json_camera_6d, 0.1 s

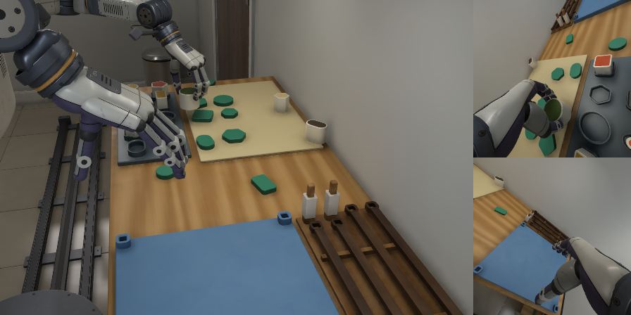R -134 11 588, 1 86 51, 98 -11 18, 96, tips 15 -12 123, 21 106 124, 4 106 125, -13 107 122, -28 104 102. L -129 -176 1264, 1 86 52, -86 -26 44, 45, tips 15 -17 125, 25 -77 125, 7 -78 125, -10 -41 57, -21 -41 52. Base. Camera 582, -1 -86 -51
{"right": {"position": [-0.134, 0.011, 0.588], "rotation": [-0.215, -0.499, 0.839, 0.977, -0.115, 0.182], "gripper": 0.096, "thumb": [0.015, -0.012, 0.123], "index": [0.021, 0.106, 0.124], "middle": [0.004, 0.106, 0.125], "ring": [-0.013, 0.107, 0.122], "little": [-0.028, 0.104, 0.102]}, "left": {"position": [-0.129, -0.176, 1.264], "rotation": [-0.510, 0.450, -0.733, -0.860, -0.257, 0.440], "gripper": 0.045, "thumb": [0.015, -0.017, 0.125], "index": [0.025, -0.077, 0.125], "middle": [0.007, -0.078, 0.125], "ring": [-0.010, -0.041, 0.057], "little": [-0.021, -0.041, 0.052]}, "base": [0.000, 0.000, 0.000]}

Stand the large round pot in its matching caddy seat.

{"right": {"position": [-0.134, 0.011, 0.588], "rotation": [-0.215, -0.499, 0.840, 0.977, -0.114, 0.182], "gripper": 0.096, "thumb": [0.015, -0.012, 0.123], "index": [0.021, 0.106, 0.124], "middle": [0.004, 0.106, 0.125], "ring": [-0.013, 0.107, 0.122], "little": [-0.028, 0.104, 0.102]}, "left": {"position": [-0.176, -0.168, 1.257], "rotation": [-0.535, 0.433, -0.725, -0.845, -0.270, 0.462], "gripper": 0.031, "thumb": [0.021, -0.060, 0.109], "index": [0.022, -0.054, 0.120], "middle": [0.006, -0.056, 0.118], "ring": [-0.010, -0.041, 0.057], "little": [-0.021, -0.041, 0.052]}, "base": [0.000, 0.000, 0.000]}
